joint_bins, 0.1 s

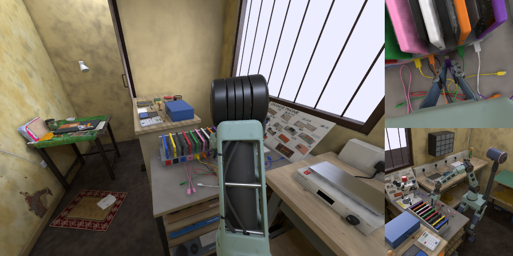R joints 10 24 -19 104 24 40 -44, 539 -206 872, 30 -1 -95, 0 -100 0, 15. Torso joints 228. Base. Camera 6 107 1391, 83 -27 -48, -31 -95 0

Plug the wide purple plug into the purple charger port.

129 129 128 128 128 128 127 0 128 128 128 128
